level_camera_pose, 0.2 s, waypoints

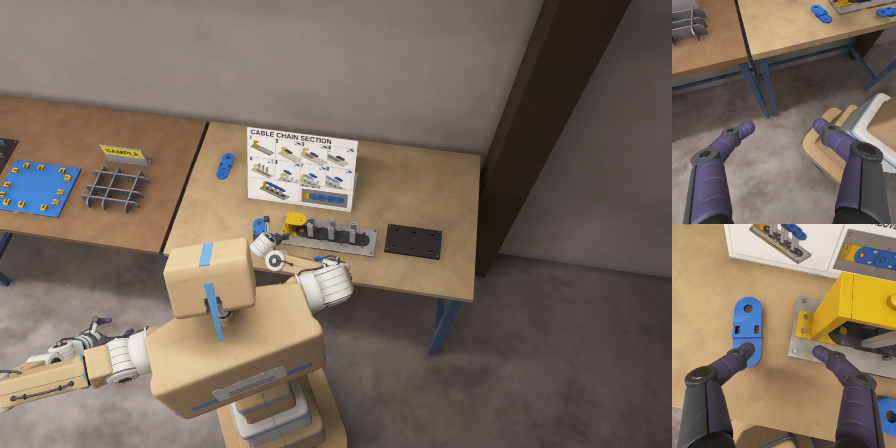R -260 1823 993, 2 80 60, 100 -2 0, 68, tips 0 -42 146, 0 42 147. L -721 1705 600, 29 72 63, 91 0 -42, 68, tips 0 43 146, 0 -42 147. Base. Camera 1895, -1 87 50, 100 1 0
R435956498502580560600498500068t500500500i500500500 L320926400529572563591500458068t500500500i500500500 B500500500

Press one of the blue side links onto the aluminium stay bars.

R425955503498577564600499504068t500500499 L320926400529572563591500458069t500501500
